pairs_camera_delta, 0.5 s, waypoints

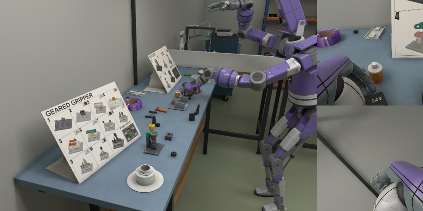R 385 -655 1747, -77 46 -45, -61 -32 72, 96, tips 15 -12 123, 21 106 124, 4 106 125, -13 107 122. L 203 -77 1778, -5 67 74, 99 -4 11, 31, tips 15 -23 124, 24 -70 125, 6 -69 125, -10 -40 66. Base. Camera 657, 0 -92 -39

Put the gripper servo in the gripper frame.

L: position x=+0 y=+0 z=+0 rotation rx=+0.0 ry=-0.1 rz=+0.1 grip=-12 thumb thumb_x=+0 thumb_y=-4 thumb_z=+0 index index_x=+0 index_y=+8 index_z=+0 middle middle_x=+1 middle_y=+7 middle_z=+0 ring ring_x=+0 ring_y=+0 ring_z=+0
